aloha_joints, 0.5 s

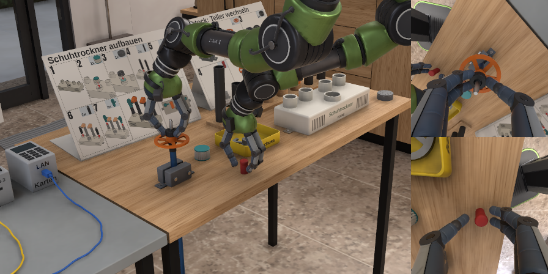R joints -19 -14 89 -30 -52 -125, 388 -153 28, -7 2 -100, -92 38 7, 35, tips 0 -27 145, 12 26 146, -12 25 147. L joints -37 23 65 -26 -63 -130, 550 -84 135, -8 0 -100, 99 10 -8, 18, tips 0 18 144, 12 -17 146, -12 -17 146. Torso joints 808. Base. Camera 90 1125 685, 27 -87 -41, -96 -27 -5
[-0.642, 0.394, 1.131, -0.461, -1.092, -2.274, 0.14, 0.000, 0.018, 0.144, 0.012, -0.017, 0.146, -0.012, -0.017, 0.146, -0.339, -0.238, 1.561, -0.527, -0.899, -2.173, 0.28, 0.000, -0.027, 0.145, 0.012, 0.026, 0.146, -0.012, 0.025, 0.147, 0.808, 0.000, 0.000, 0.000]

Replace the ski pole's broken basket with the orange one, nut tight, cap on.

[-0.637, 0.386, 1.143, -0.430, -1.069, -2.344, 0.02, 0.000, -0.016, 0.124, 0.012, 0.011, 0.131, -0.012, 0.010, 0.133, -0.340, -0.238, 1.560, -0.528, -0.900, -2.172, 0.28, 0.000, -0.027, 0.145, 0.012, 0.026, 0.146, -0.012, 0.025, 0.147, 0.808, 0.000, 0.000, 0.000]
